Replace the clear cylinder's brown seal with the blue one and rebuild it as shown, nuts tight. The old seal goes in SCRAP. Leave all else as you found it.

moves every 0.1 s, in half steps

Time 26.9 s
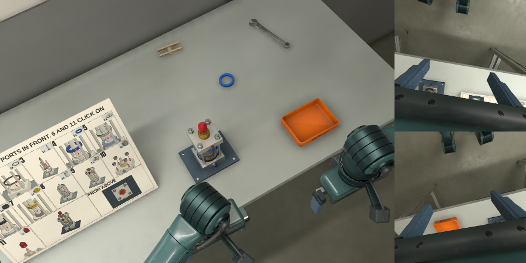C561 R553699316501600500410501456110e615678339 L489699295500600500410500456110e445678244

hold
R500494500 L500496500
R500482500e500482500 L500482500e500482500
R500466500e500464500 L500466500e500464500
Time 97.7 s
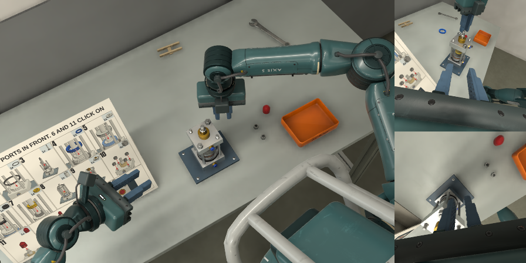C561 R493719378500600500600500491018e569661369 L449700331559547565574500433028e405682221

R440466475498596501500
R452486480500578500500
R471512488500548500500
R488528495
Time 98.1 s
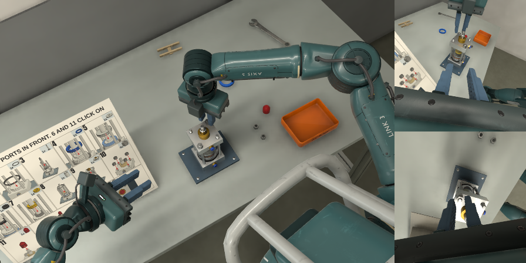C561 R484718375500600500585500447018e558658365 L449700331559547565574500433028e405682221

R501526502
hold
hold
R500500500
R500500500500500500482
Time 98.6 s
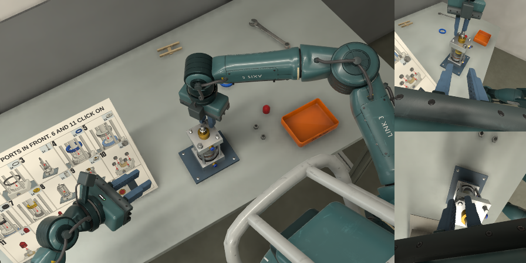C561 R484720375500600500585500447018e558659366 L449700331559547565574500433028e405682221

hold
hold
hold
R500500500500492500500
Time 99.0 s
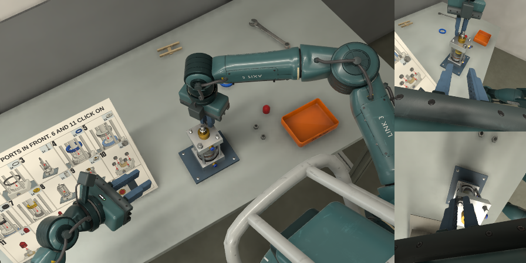C561 R484720375500600500585500447012e558659366 L449700331559547565574500433028e405682221

R500500500500454500500
R500500500500412500500
R500500500502390499500
R498500501502384499500
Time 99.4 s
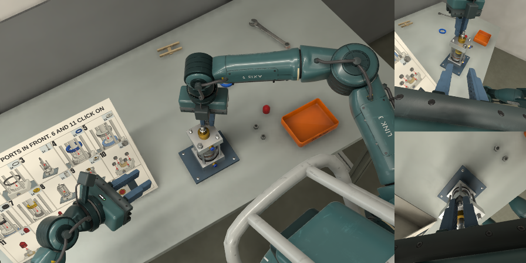C561 R484720375500600500600500496012e559661367 L449700331559547565574500433028e405682221

R498500501500384500500
R498500501500384500500
R498500501501384502500
R498500501501384502500
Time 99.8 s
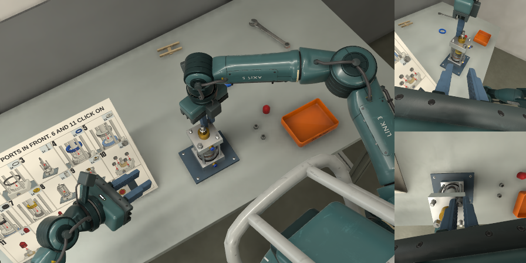C561 R484720375501600500570500572012e559664367 L449700331559547565574500433028e405682221

R498500501501386502500
R498500501503384501500e501504502
R498500501503384501500
R497500499502384499500
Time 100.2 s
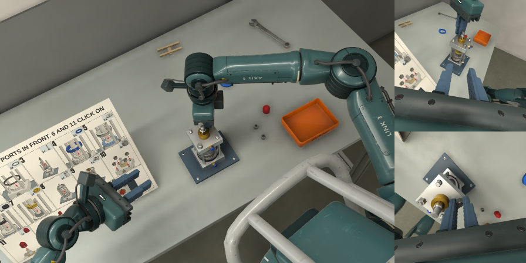C561 R484720375500600500495500600012e559666368 L449700331559547565574500433028e405682221

R497500499500384500500
R497500499500384500500
R497500499500384500500
R499500498500382500500
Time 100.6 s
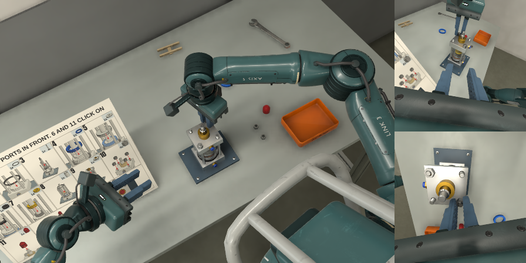C561 R484720375501600500423500563012e559668368 L449700331559547565574500433028e405682221

R499500498500384500500
R499500498500384500500
R499500498500386500500
R499500498500386500500
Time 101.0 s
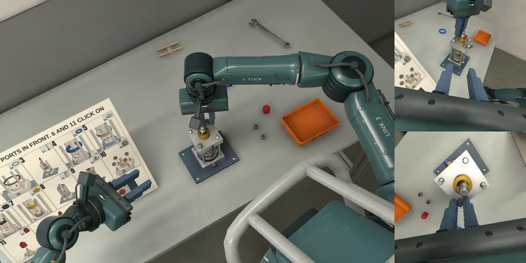C561 R484720375500600500400500496012e559670368 L449700331559547565574500433028e405682221

R499500498501384502500
R499500498500384500500e502498499
R499500498502384499500
R499500498502392499500
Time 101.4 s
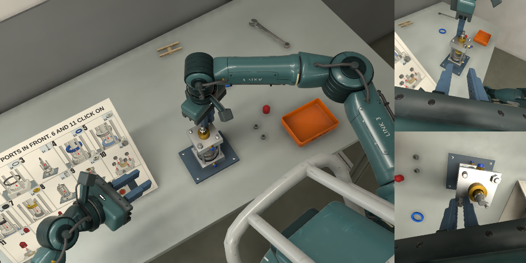C561 R484720375500600500444500417012e559670368 L449700331559547565574500433028e405682221

R499500498500430500500
hold
R500500500500496500500
hold
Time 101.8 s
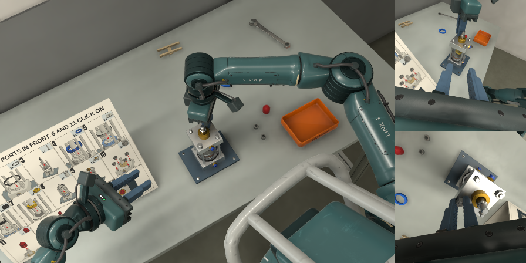C561 R484720375500600500472500404012e559671369 L449700331559547565574500433028e405682221

hold
R500500500500500500514
R499500498500500500506
hold
hold
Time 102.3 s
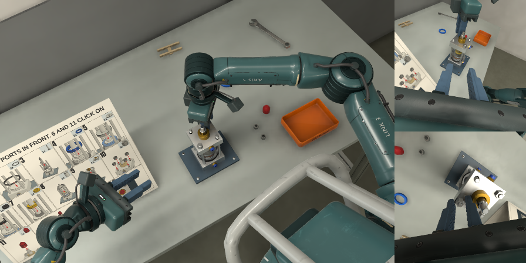C561 R484720375500600500472500404018e559671369 L449700331559547565574500433028e405682221

R501498502500502500500
R501486502500510500500
R501474502500526500500
R500478500500562500500
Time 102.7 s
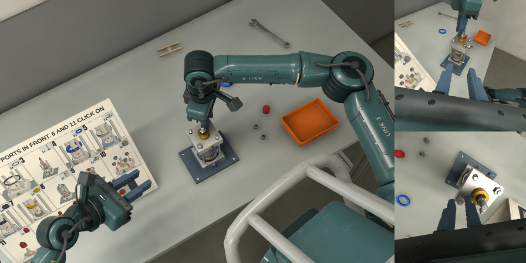C561 R484717375500600500464500407018e559670368 L449700331559547565574500433028e405682221

R500492500498596501500
R500502500498614501500
R500500500500620500500
R500500500500620500500
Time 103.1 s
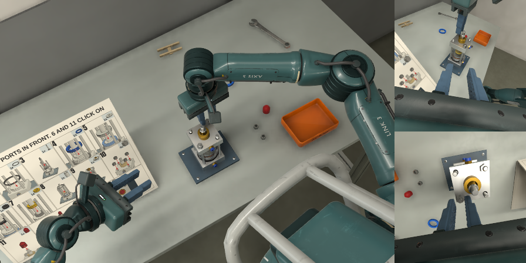C561 R484716375500600500410500457018e559668368 L449700331559547565574500433028e405682221

R500500500498620501500
R500500500498618501500e501488497
R500500500498618501500
R500500500500620500500
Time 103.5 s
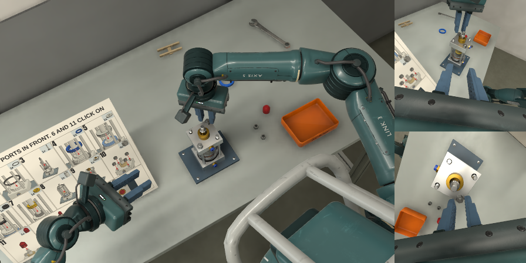C561 R484716375500600500408500539018e559666368 L449700331559547565574500433028e405682221

R500500500500620500500
R500500500500618500500
R499500498498620501500
R500500500498620501500
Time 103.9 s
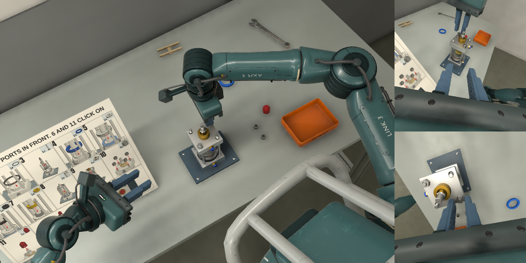C561 R484716375500600500470500595018e559665367 L449700331559547565574500433028e405682221

R500500500498618501500e503484497
R500500500500620500500
R499498498500620500500
R500500500500620500500
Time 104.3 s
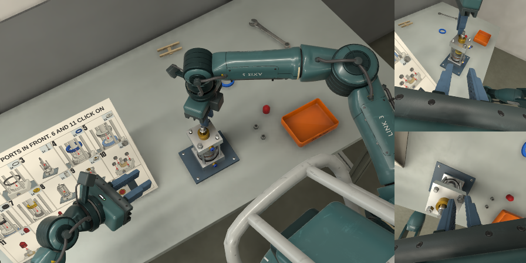C561 R484716375500600500543500590018e559662367 L449700331559547565574500433028e405682221

R500500500500620500500
R500500500498620501500
R500500500498620501500
R501500502500620500500
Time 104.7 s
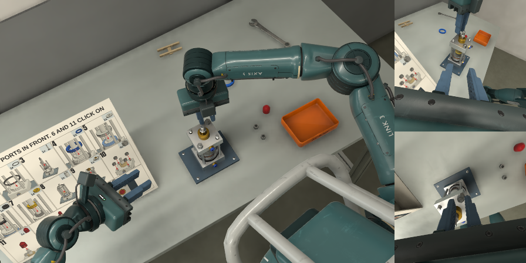C561 R484716375500600500599500516018e559660366 L449700331559547565574500433028e405682221

R500502500500620500500e498480492
R500514500498620501500
R500524500498614501500
R500520500500574500500
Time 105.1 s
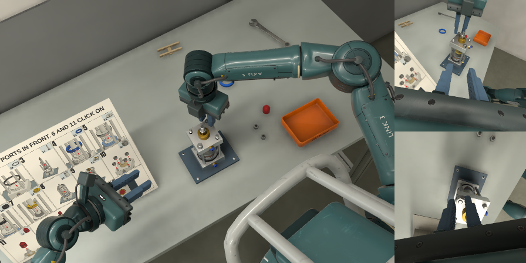C561 R484719375500600500578500437018e558657365 L449700331559547565574500433028e405682221

hold
R500500500500504500500
hold
R500500500500500500482
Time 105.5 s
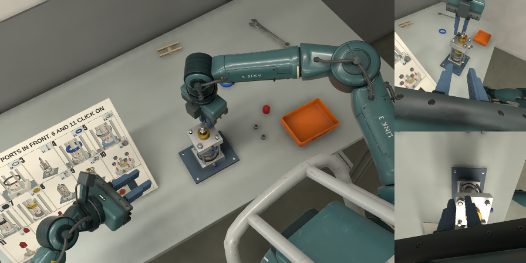C561 R484720375500600500569500428018e558657365 L449700331559547565574500433028e405682221

R500500500
hold
hold
R500500500500492500500
